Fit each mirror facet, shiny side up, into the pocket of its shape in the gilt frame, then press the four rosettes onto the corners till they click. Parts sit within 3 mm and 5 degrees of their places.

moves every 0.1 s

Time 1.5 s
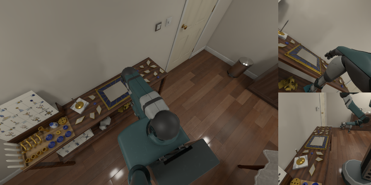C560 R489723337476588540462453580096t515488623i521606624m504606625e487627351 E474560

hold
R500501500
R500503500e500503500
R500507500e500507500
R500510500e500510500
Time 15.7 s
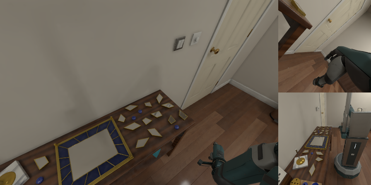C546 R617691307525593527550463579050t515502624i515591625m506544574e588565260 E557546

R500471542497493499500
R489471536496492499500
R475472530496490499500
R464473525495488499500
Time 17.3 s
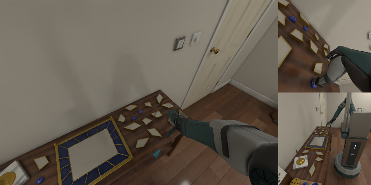C546 R550662341521596517475489596050t515502624i515591625m506544574e549545250 E557546

R442504509496485497500
R442505509497485497500
R442506509497485497500
R446506509497487497500
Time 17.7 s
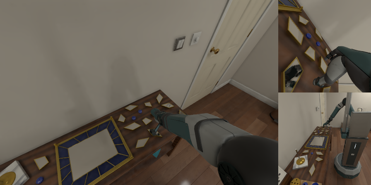C546 R526664345522596516453496588050t515502624i515591625m506544574e541548254 E557546

R454508508497489498500
R466509505498492499500
R480508502500496499500
R491505500500498500500
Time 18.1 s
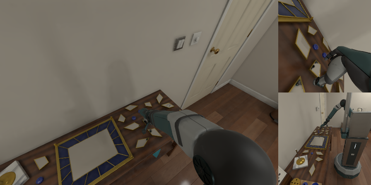C546 R513667348523596516443500582050t515502624i515591625m506544574e535552258 E557546

hold
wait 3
R500500500
hold
hold
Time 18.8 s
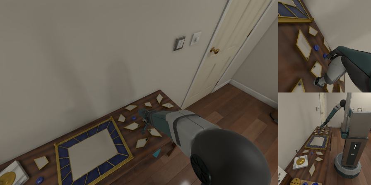C546 R511668348523596516442500582050t515502624i515591625m506544574e535552259 E557546

R501503500
R501507500
R501512501
R501513501
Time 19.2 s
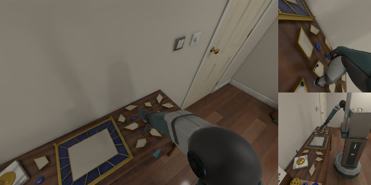C546 R512671348523596516443500582050t515502624i515591625m506544574e534554261 E557546

R501511500
R501507500
R500503500
R500501500
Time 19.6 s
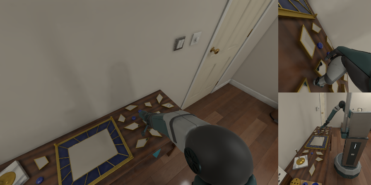C546 R512674348523596516443500582050t515502624i515591625m506544574e534556262 E557546

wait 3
R500501500
R500502500
R500503500
R500503500
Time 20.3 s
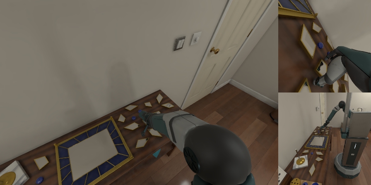C546 R512675348523596516443500582050t515502624i515591625m506544574e534556263 E557546

R500503500
R500504500500500500500
R500500500
hold
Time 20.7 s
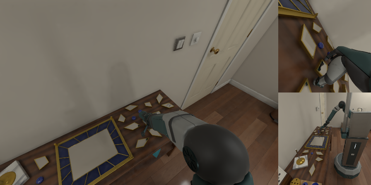C546 R512675348523596516443500582050t515502624i515591625m506544574e534556263 E557546

hold
Ri500501500
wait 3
R500499499t500506500i500496500
hold
R500499500i500495500
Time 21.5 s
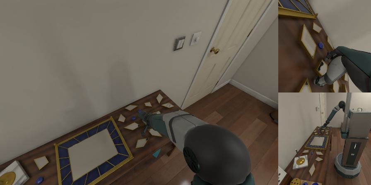C546 R512675348523596516443500582047t515504624i515589625m506544574e534556263 E557546

R500499500t500505500i500495500
Rt500505500i500495500
Ri500495500
Rt500504500i500495500
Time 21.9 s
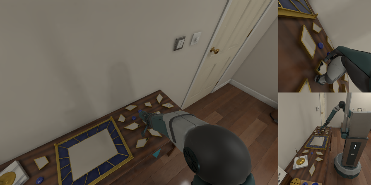C546 R512675348523596516443500582037t515511624i515583625m506544574e534556263 E557546

Rt500503500i500495500
Rt500503500i500495500
Rt500503500i500495500
Rt500504500i500495500
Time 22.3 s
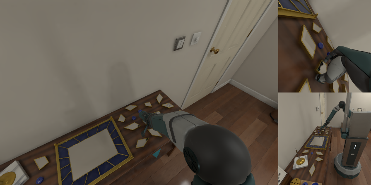C546 R512675348523596516443500582031t515514624i515577625m506544574e534556263 E557546

Rt500504500i500495500
Rt500504500i500495500
Rt500502500i500497500
Rt501505499i501494499m500500498
Rt500510499i501490498m500500497
Ri501489498m500500497
Rt500512499i501489498m500500497
Rm500500497
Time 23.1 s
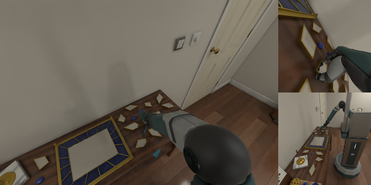C546 R512675348523596516443500582026t515517624i515573625m506544571e534556263 E557546

Rm500500497
R500500500499502502500t501511498i501489498m500500497
R500500501498505503500
R501499501497509506500m500500497
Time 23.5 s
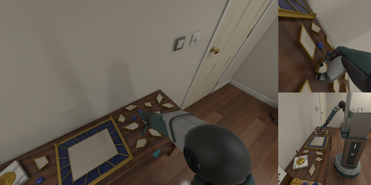C546 R512675348521597514445500584026t515517624i515573625m506544567e534556263 E557546

R502499501496512508500
R502499501495514509500m500500497
R502500501495515510500
R502500501496516511500
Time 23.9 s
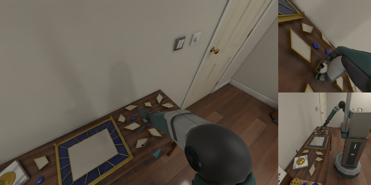C546 R512675348510599504463500593026t515517624i515573625m506544564e535556263 E557546

R503500501497516511500m500501499
R503500501498516511500
R502500500498515511500
R502500500499515511500
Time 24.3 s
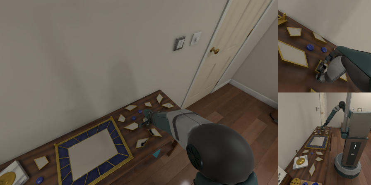C546 R512675348494600500486500599026t515517624i515573625m506545563e536556264 E557546

R503500500499515511500
R503501499500515511500
R503501499501515512500
R503500499501515512500
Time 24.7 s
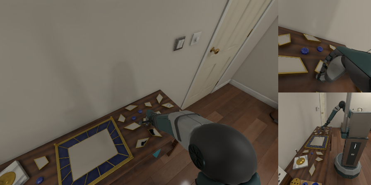C546 R513675348477597503509499600026t515517624i515573625m506545563e537556264 E557546

R503501498502515513500
R502501498503514513500
R502501498504513513500
R502501498504513513500
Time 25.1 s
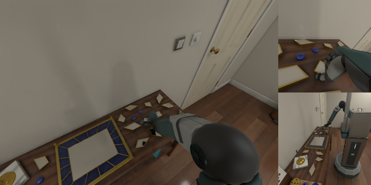C546 R513675348463592512528499596026t515518624i515573625m506545563e537556264 E557546

R502502498505513513500
R502502498506512514500
R502502498507511514500
R502502498508510514500
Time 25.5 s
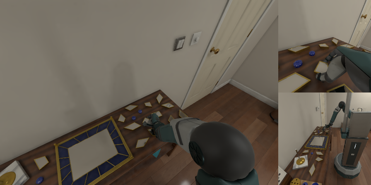C546 R513675348448581527546500589026t515518624i515573625m506545563e537558265 E557546

R502501497508509514500
R501495498507507512500
R502489500506506510500
R506483505504504506500
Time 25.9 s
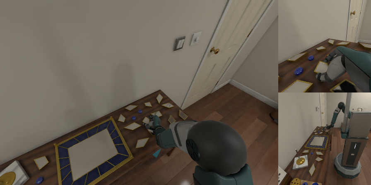C546 R513673348439567542557500582026t515518624i515573625m506545563e537559267 E557546

R512480512501503502500
R521483523499504499500
R529489532498505498500
R534492538497506497500
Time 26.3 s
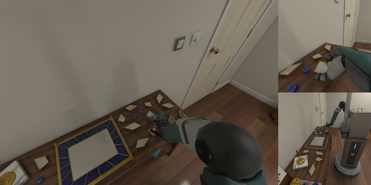C546 R522666357441565547563501578026t515517624i515573625m506545563e542557266 E557546

R537494539497505497500
R538494540497505497500
R539495540497505497500
R540495539497505497500
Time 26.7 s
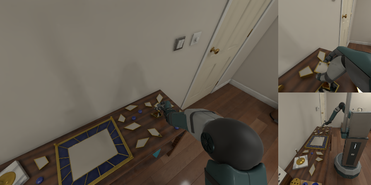C546 R537664374447570548568502573026t515517624i515573625m506545563e548561270 E557546

R542495537497505497500
R545495531497505497500
R548495525497506498500
R552494519497506498500
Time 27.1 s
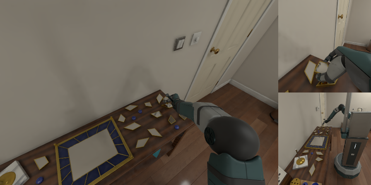C546 R555662388453574548574503567026t515517624i515573625m506545563e554567275 E557546

R554494515497506498500
R555495513497506498500
R555495513497506498500
R555495513496505498500
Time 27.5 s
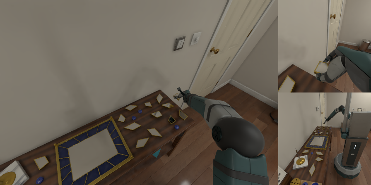C546 R575660394459577548579504561026t515517624i515573625m506545563e563573277 E557546

R553496513496505498500
R546498511497504499500
R536501508498503499500
R523503505500502499500
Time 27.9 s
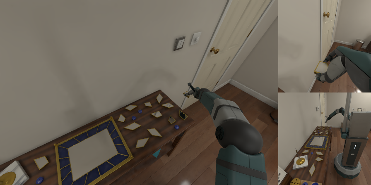C546 R597659400464581546583506555026t515517624i515573625m506545563e570581280 E557546

R511504502
R504503500
R502500499500500500500
hold
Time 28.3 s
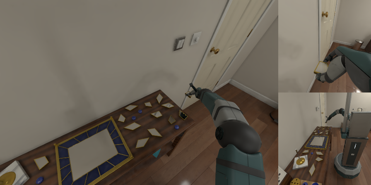C546 R600661400465581547584505555026t515517624i515573625m506545563e572583280 E557546

hold
R500500500
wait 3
B499500500
B495500500
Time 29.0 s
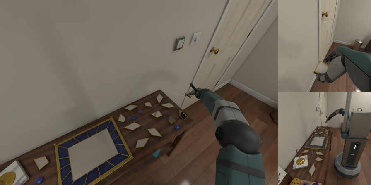C546 R600661400465581546584505555026t515517624i515573625m506545563e572583280 E557546

B490500500
B485500500
B480500499
B475500499
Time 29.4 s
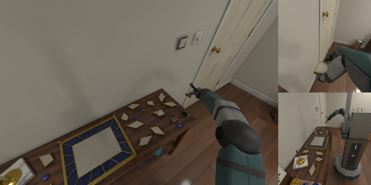C546 R600661400465581546584505555026t515517624i515573625m506545563e573583281 E557546

B470500499
B466500499
B461500499
B456500499
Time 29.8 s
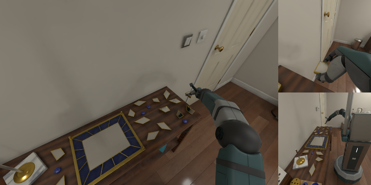C546 R600661400465581546584505555026t515517624i515573625m506545563e572583280 E557546

B452500499
B449500499
B445500499
B441500498
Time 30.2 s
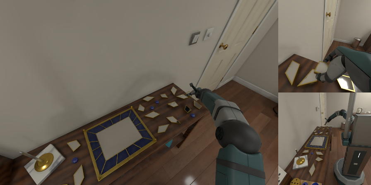C546 R600661400465581546584505555026t515517624i515573625m506545563e574583282 E557546

B438500498
B435500498
B432500499
B431500499
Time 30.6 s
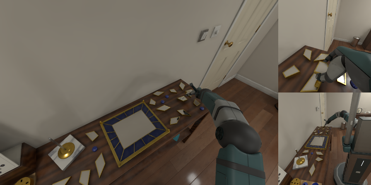C546 R600661400465581546584505555026t515517624i515573625m506545563e575583283 E557546

B429500498
B427500498
B426500498
B426500498
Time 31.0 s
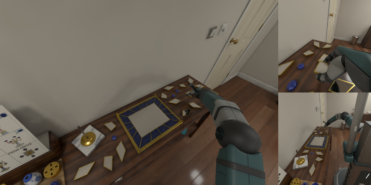C546 R600661400465581546584505555026t515517624i515573625m506545563e572583281 E557546

B425500498
B425500498
B425500498
B426500498
